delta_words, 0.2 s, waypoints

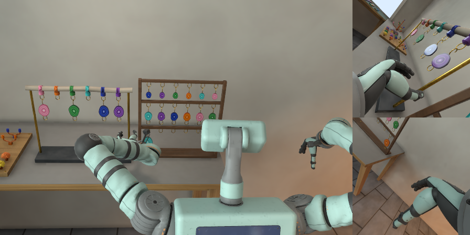R 529 683 1016, 0 100 0, -8 0 100, 81, tips 13 -10 103, 18 89 104, 3 90 105. L -173 747 1247, -8 0 100, 98 -19 7, 44, tips 13 -11 105, 18 -67 105, 3 -68 106. Base. Camera 1707, 3 47 88, 100 -6 0

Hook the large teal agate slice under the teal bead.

R right 0 tipaway 0 L right 48 down 12 away 4 tipright 1 close 1t500501500i500501500m500500500
